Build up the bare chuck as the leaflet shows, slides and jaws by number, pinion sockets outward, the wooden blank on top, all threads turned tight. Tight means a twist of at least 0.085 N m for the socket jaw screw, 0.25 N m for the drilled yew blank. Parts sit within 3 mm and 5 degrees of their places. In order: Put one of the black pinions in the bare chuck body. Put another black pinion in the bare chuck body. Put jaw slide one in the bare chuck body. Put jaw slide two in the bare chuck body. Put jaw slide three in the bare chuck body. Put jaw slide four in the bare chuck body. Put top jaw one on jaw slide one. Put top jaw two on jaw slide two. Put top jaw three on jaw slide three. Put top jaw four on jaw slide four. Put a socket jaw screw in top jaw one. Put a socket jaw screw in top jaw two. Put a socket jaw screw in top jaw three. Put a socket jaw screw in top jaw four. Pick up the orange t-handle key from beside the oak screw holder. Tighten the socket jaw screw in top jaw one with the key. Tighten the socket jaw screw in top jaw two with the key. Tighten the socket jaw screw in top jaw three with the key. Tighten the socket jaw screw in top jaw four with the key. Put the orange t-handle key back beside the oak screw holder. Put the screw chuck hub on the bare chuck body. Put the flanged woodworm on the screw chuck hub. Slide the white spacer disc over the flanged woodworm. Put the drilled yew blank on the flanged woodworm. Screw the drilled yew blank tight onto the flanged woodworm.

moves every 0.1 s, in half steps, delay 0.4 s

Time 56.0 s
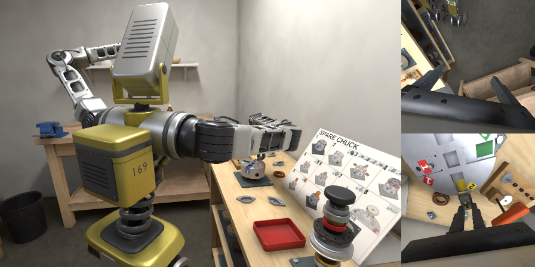C516 R575606492522594526422501562017e568551406 L427526492500600500414500550110e369488453

R492496491502502501500
R492498491
R494500492
hold
hold
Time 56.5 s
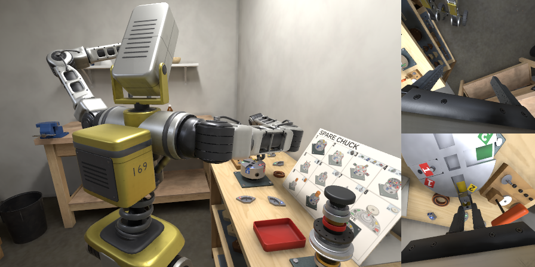C516 R574605492521594527422500562017e568551405 L427526492500600500414500550110e369488453

hold
R494500492
R487500484
R486500483
R488500487500500500510
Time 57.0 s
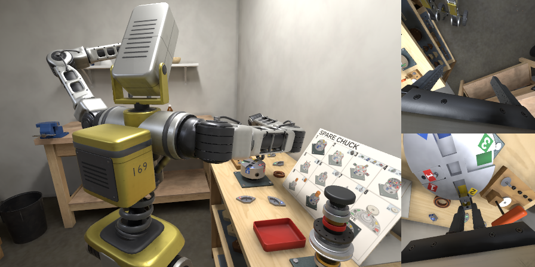C516 R574606490521594527422500563017e569552404 L427526492500600500414500550110e369488453

R494500492500500500508
hold
hold
R500500500
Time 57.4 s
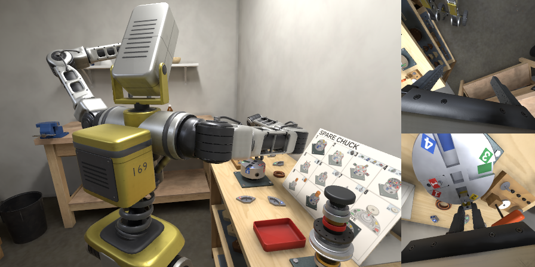C516 R571606488521594527422499563017e571552402 L427526492500600500414500550110e369488453

R500492500
R500486500499500502500
R498488499492498506500
R498498499485498511500
R498502499483500514500
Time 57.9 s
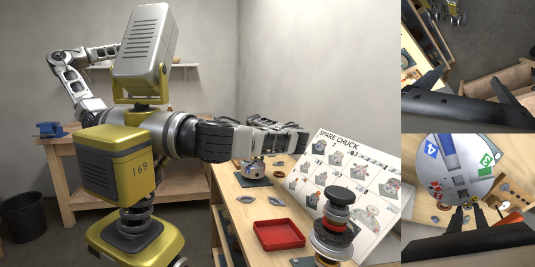C516 R571606487521594527422499563025e571552401 L427526492500600500414500550110e369488453

R498502499481500516500
R500502500481500516500
R500502500481500513500
R500502500481500513500
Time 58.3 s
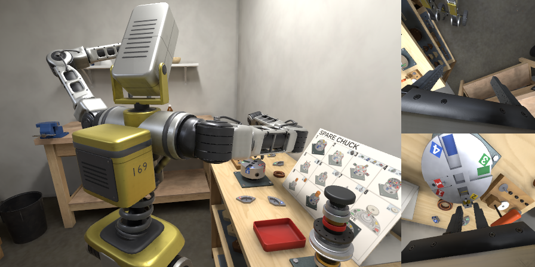C516 R571604487516597520422500562025e569551404 L427526492500600500414500550110e369488453

R500502500483500514500
R497502497489500509500
R494500492496500502475
R494500492
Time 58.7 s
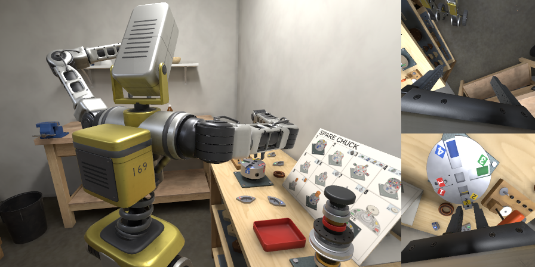C516 R571604486506599508422500562025e565550410 L427526492500600500414500550110e369488453

R495502490500500500500
R490502487e515498486
R486500483
R484498481
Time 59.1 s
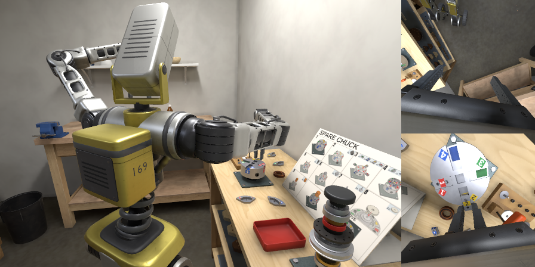C516 R570604486500600500422500562004e562549414 L427526492500600500414500550110e369488453

R486500483
R492500488
hold
hold
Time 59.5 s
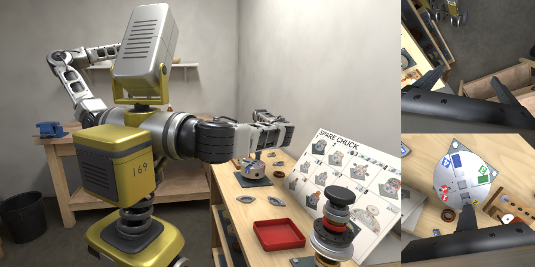C516 R568605483500600500422500562000e565549411 L427526492500600500414500550110e369489453

hold
R502476494500500500500
R509452484501498498500
R525438453503496497500
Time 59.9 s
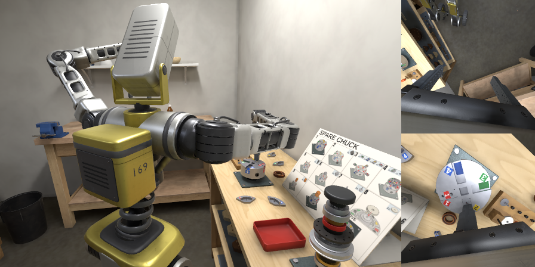C516 R566605481500600500422500562000e567550408 L427526492500600500414500550110e369489453

R542440423505496497536
R552442405505496497500e553476401
R552444400504496495500e545474396
R551442401504496495500
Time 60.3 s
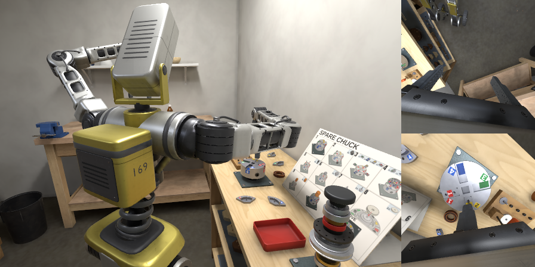C516 R567600480500600501421500562000e568548407 L427526492500600500414500550110e369489453

R551442401504496498500
R551444401504496498500
R551444401505496497500
R551444401504496495500
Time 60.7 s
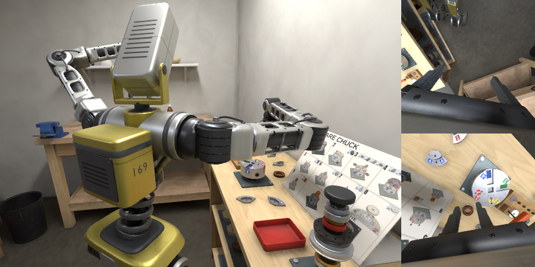C516 R578586459504600506419500559036e580542382 L427526492500600500414500550110e369488453

R551444401504496495500
R552444402505496497500
R552444402505496497500
R551444401504496498500
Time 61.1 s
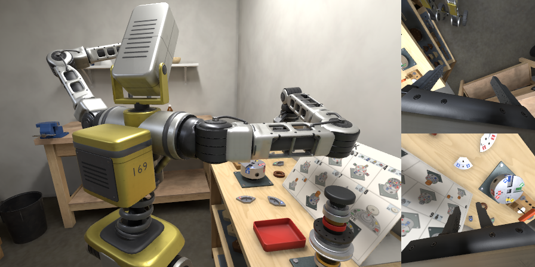C516 R587575440506599510418499557036e583539366 L427526492500600500414500550110e369488453

R551444401503496497500
R552448400504496495500
R552454400507496495500
R553466395505496497500
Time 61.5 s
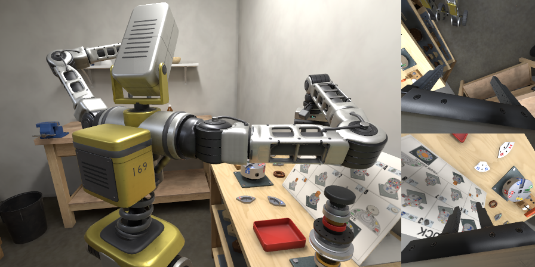C516 R600562417509599514416500554036e580537343 L427526492500600500414500550110e369488453

R556474392505496497500
R558484392505496497500
R557494391505494494500e479508460
R557498391505494494500e481508467
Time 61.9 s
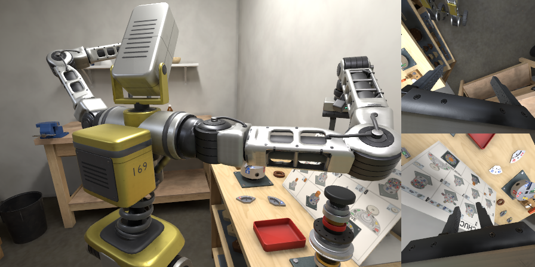C516 R609552398510598518414500551036e576536333 L427526492500600500414500550110e369488453

R555500389505496497500e485508477
R557500391505496497500
R556504392505496497500
R552516400505496494500
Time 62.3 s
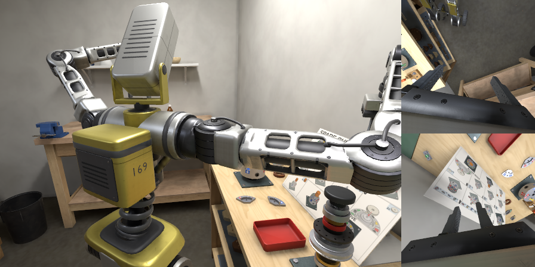C516 R621548375512597523412499548036e571537323 L427526492500600500414500550110e369489453

R548534410505496494500
R537558432504496495500
R525578456503496497500
R514590478501498498500
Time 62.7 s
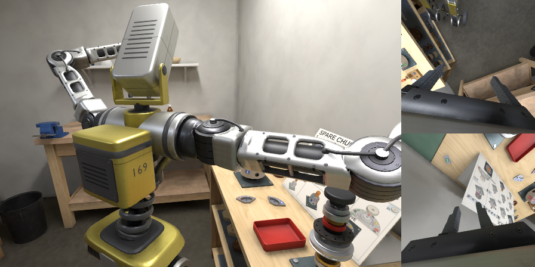C516 R633548352513595528411499545036e569538321 L427526492500600500414500550110e369489453

R508592491501500498500
R503592500501498498500e478520476 Le500498500
R500590500504498498500e482524482
R502590501
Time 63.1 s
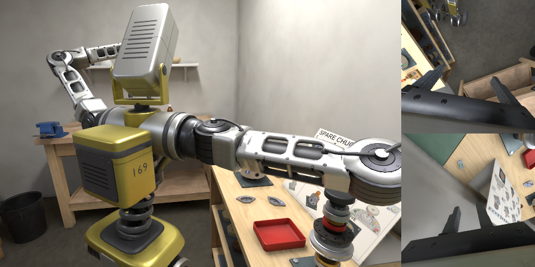C516 R641560337515593532409500542036e567538318 L427526492500600500414500550110e369489453

R500592500501500498500
R500592500501498498500
R500592500
R502590501503498500500
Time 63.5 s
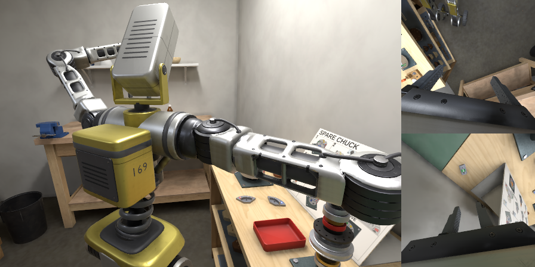C516 R642579336515593534409500541036e563542313 L427526492500600500414500550110e369488453

R502588501
R501576498501498498500
R501560498
R500534500501500498500
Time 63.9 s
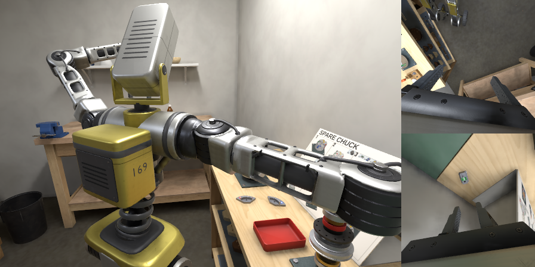C516 R642599336516592536409500541036e562544312 L427526492500600500414500550110e369489453

hold
hold
R498500499
hold
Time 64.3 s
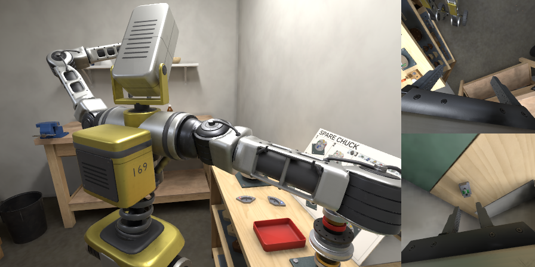C516 R643615336516591537408500539036e564547315 L427526492500600500414500550110e369489453

hold
R498512499499498502500
R497524497
R500532500
R501534498
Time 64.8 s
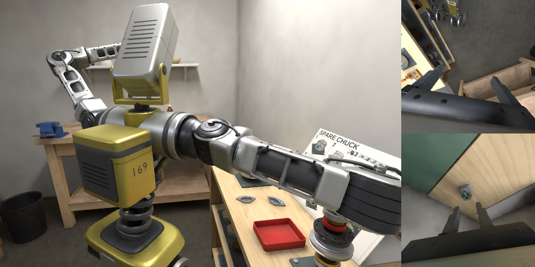C516 R642617336516591537408500540036e564547315 L427526492500600500414500550110e369489453

R500522500
hold
hold
R500500500
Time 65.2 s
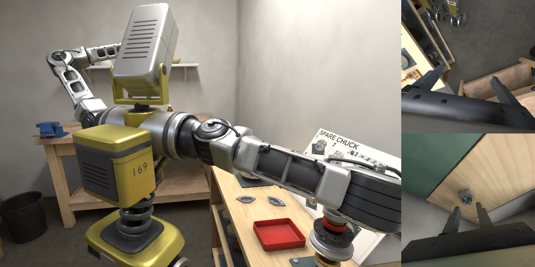C516 R642621336515592537408500539036e565548316 L427526492500600500414500550110e369489453

hold
hold
R500500500500500500464
hold
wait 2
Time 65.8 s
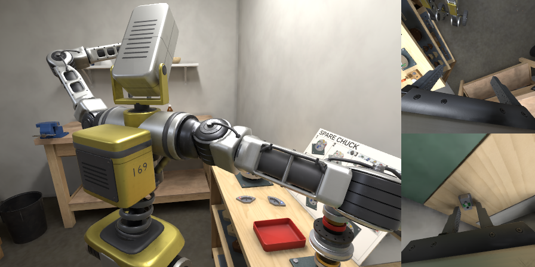C516 R642624336516592537408500539036e566548318 L427526492500600500414500550110e369489453

R500496500
R499472502500498500500
R496446502500496500500
R496412502500494500500
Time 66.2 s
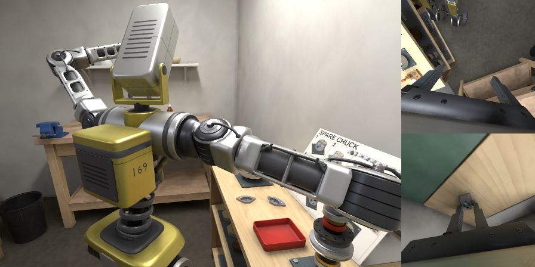C516 R642624336516592537408500539025e566548318 L427526492500600500414500550110e369489453

R494392500500492500500
R493384502500490500500
R492382503500490500500
R492382503500492500500
